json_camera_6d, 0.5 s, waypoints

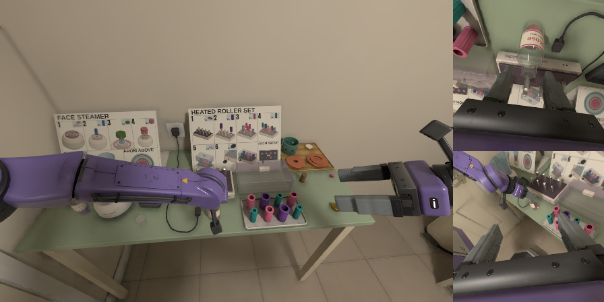R 235 73 351, -77 16 62, 53 -37 76, 94. L -47 157 592, -2 35 94, -100 3 -3, 50. Base. Camera 618, 0 -77 -64
{"right": {"position": [0.235, 0.073, 0.351], "rotation": [-0.354, -0.914, -0.197, 0.533, -0.370, 0.761], "gripper": 0.094}, "left": {"position": [-0.047, 0.157, 0.592], "rotation": [0.035, 0.936, -0.349, -0.999, 0.027, -0.026], "gripper": 0.050}, "base": [0.000, 0.000, 0.000]}

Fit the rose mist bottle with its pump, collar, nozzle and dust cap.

{"right": {"position": [0.276, 0.097, 0.419], "rotation": [-0.164, -0.939, 0.302, 0.748, 0.081, 0.659], "gripper": 0.094}, "left": {"position": [-0.083, 0.113, 0.545], "rotation": [0.065, 0.936, -0.347, -0.997, 0.049, -0.054], "gripper": 0.050}, "base": [0.000, 0.000, 0.000]}
